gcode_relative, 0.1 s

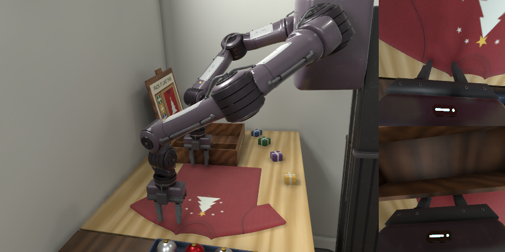R 500 -61 22, 0 1 -100, -100 0 0, 50. L 500 325 24, 0 0 -100, -100 0 0, 50. Base. Camera 184 1066 604, 28 -90 -33, -96 -27 -8

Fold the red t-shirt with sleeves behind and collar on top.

T1 G91 G1 X0.2 Y0.3 Z-1.7
T2 G91 G1 X-0.3 Y0.8 Z-2.0
